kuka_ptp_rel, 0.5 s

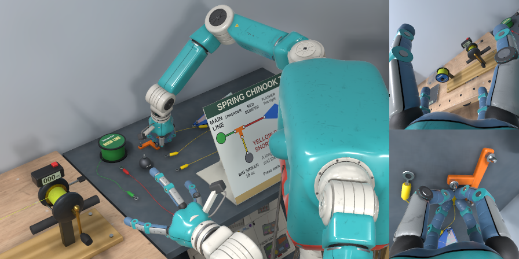R joints 77 65 -108 91 76 -60 134, 466 -446 23, 6 -30 -95, 8 -95 31, 7, tips 0 -9 119, 10 0 121, 0 11 122, -12 0 123. L joints 6 56 33 130 -75 56 -102, 392 323 431, 66 -75 -7, -74 -67 5, 126, tips 0 73 123, 73 0 123, 0 -73 123, -73 0 123. Torso joints 530. Base. Camera 278 1261 1258, 4 -82 -57, -100 -3 -3

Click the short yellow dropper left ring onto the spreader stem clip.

R: PTP_REL {A1 -0.34, A2 7.64, A3 2.08, A4 6.70, A5 -1.76, A6 6.47, A7 0.55}
R: GRIP(0.0)
L: PTP_REL {A1 -0.24, A2 -0.14, A3 0.35, A4 0.07, A5 0.20, A6 0.14, A7 -0.16}
